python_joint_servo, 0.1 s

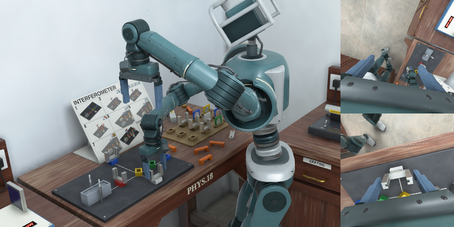R joints 65 5 -84 87 -115 92 -65, 401 54 914, 0 0 -100, 58 81 0, 78. L joints 160 61 -127 94 -58 115 -89, 360 378 1329, 0 1 -100, 89 -46 0, 110. Torso joints 476. Base. Camera 90 1652 1824, 14 -91 -38, -99 -12 -7
right.servo_j([1.129, 0.093, -1.465, 1.520, -2.013, 1.608, -1.127])
right.gripper.move(0.078)
left.servo_j([2.792, 1.064, -2.217, 1.636, -1.019, 2.005, -1.546])
left.gripper.move(0.110)
torso.move(0.476)
base.move(0.000, 0.000, 0.000)

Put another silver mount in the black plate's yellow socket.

right.servo_j([1.153, 0.100, -1.447, 1.550, -1.988, 1.639, -1.112])
left.servo_j([2.793, 1.064, -2.216, 1.637, -1.019, 2.006, -1.546])
